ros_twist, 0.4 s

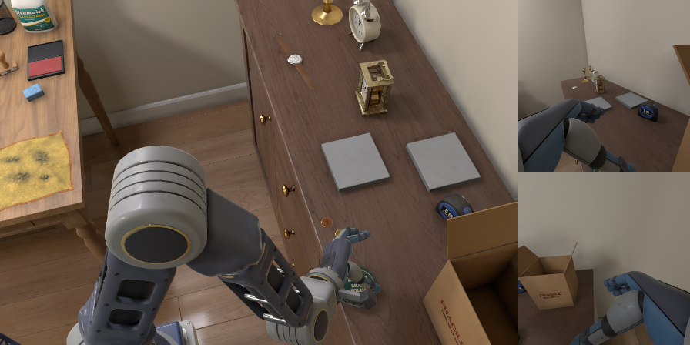R 564 -127 271, 30 68 -67, 88 -47 -9, 81, tips 13 -10 103, 18 89 104, 3 90 105, -11 90 102. L 638 201 144, 74 -1 -67, -11 -99 -11, 81, tips 13 10 103, 18 -86 105, 3 -90 105, -10 -90 103. Camera 410 -114 987, 8 54 -84, 97 -24 -6

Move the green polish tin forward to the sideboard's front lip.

finished: true
